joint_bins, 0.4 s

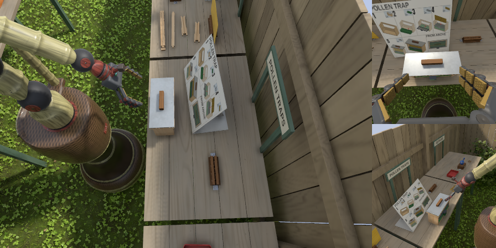R joints -10 -8 -1 148 138 -7 49, 465 52 1111, 58 1 -82, 2 -100 0, 132. Torso joints 245. Base. Camera 706 -480 1990, -4 39 -92, 100 0 -4

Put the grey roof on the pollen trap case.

128 117 137 127 145 125 111 254 128 128 128 128
